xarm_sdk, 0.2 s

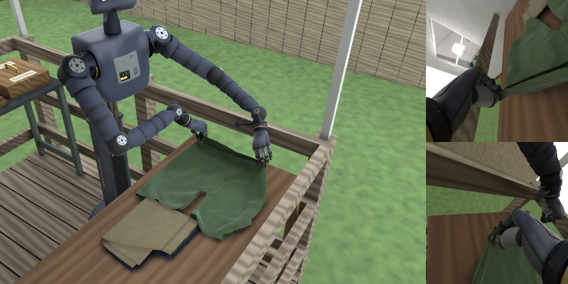R 357 194 123, -3 14 -99, 58 81 10, 0, tips 16 42 124, 21 52 126, 5 48 126, -12 47 122, -28 49 109. L 690 233 123, 42 -10 -90, -38 88 -28, 0, tips 15 -39 125, 21 -51 126, 5 -48 126, -12 -47 122, -28 -49 109. Base. Camera 1376 -970 1224, -51 63 -59, 77 63 2
right.set_servo_cartesian([356.7, 194.2, 123.1, 174.3, -5.8, 145.1])
right.set_gripper_position(0)
right.move_thumb(16.1, 42.3, 123.9)
right.move_index(21.3, 51.6, 126.0)
right.move_middle(4.7, 48.3, 125.8)
right.move_ring(-12.4, 46.7, 122.1)
right.move_little(-28.0, 49.2, 109.4)
left.set_servo_cartesian([690.1, 233.0, 123.3, -162.9, 19.5, -150.8])
left.set_gripper_position(0)
left.move_thumb(15.4, -38.9, 124.7)
left.move_index(21.3, -50.6, 125.7)
left.move_middle(4.5, -48.0, 126.2)
left.move_ring(-12.2, -47.4, 121.9)
left.move_little(-27.9, -49.4, 109.3)
base.move(0.0, 0.0, 0.0)

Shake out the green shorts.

right.set_servo_cartesian([355.7, 201.2, 120.9, 174.6, -4.7, 145.1])
right.move_thumb(21.4, 82.9, 98.5)
right.move_index(18.1, 24.2, 111.8)
right.move_middle(5.9, 34.4, 117.3)
right.move_ring(-12.4, 46.5, 122.0)
right.move_little(-27.6, 49.6, 109.4)
left.set_servo_cartesian([689.9, 240.2, 120.0, -164.0, 20.0, -151.1])
left.move_thumb(21.6, -82.6, 98.3)
left.move_index(18.2, -24.7, 111.8)
left.move_middle(5.1, -34.2, 118.0)
left.move_ring(-12.2, -47.6, 121.8)
left.move_little(-27.9, -49.6, 109.2)
